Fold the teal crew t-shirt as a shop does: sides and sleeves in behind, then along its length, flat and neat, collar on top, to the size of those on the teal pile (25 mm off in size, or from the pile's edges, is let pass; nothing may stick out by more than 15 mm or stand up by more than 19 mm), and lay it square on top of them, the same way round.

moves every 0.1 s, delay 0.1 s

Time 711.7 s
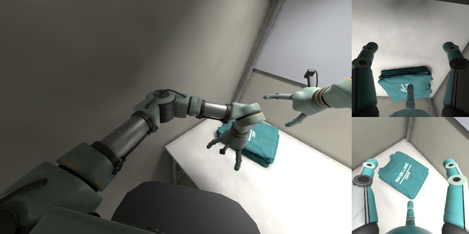C544 R618577348520571568587518455142t500418647i571541647m429541647e642535247 L561624322503600505404502528142t500581646i570459647m429459647e489561326

hold
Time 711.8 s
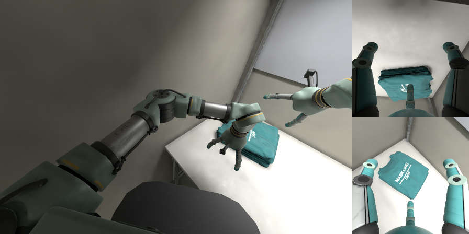C544 R618577348520571568587518455142t500418647i571541647m429541647e642535247 L561624322503600505404502528142t500581646i570459647m429459647e489561326

done
